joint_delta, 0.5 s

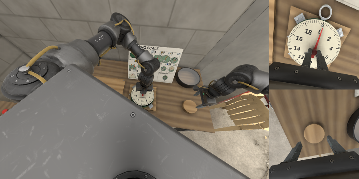R joints 87 25 -110 95 -69 -4 42, 519 -201 137, 0 0 -100, 89 45 0, 80. L joints 82 18 -119 116 -64 -20 36, 386 149 83, 1 0 -100, 53 -85 0, 17. Torso joints 897. Base. Head 34 63. Camera 102 36 725, 37 26 -89, 56 -83 0

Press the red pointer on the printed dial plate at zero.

L484497495487508489485483 B500500500 E500500
